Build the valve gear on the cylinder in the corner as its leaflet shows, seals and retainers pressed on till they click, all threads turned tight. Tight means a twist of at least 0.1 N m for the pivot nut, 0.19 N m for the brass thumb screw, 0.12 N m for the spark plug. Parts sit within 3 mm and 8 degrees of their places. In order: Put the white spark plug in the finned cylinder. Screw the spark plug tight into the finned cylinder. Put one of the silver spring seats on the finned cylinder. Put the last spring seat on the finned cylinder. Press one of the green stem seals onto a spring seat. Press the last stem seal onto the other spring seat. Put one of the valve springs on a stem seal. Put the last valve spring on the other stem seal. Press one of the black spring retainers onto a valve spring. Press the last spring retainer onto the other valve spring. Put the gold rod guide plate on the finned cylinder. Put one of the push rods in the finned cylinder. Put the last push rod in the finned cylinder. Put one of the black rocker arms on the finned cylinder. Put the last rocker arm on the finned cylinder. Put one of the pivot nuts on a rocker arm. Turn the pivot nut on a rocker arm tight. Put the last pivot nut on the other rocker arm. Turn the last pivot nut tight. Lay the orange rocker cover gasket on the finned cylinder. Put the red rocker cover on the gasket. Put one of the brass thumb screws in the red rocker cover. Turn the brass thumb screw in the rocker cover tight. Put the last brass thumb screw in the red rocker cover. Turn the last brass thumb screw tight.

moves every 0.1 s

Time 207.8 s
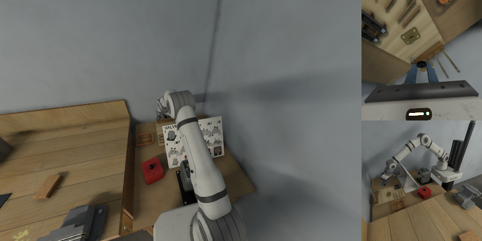C539 R468656450499588547410478539025e498561345

R522450461489532512500
R523452458489534511500
R525455456488535510500
R526459453488537509500
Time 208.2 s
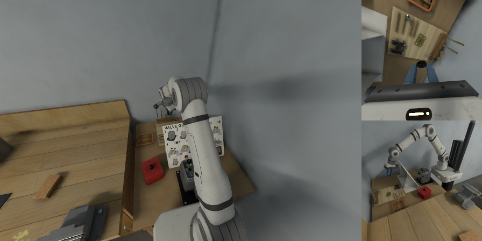C539 R478636432502594533443474578025e504545332

R526462451487538508500
R527467448486540506500
R528472446485541505500
R529479443485541503500
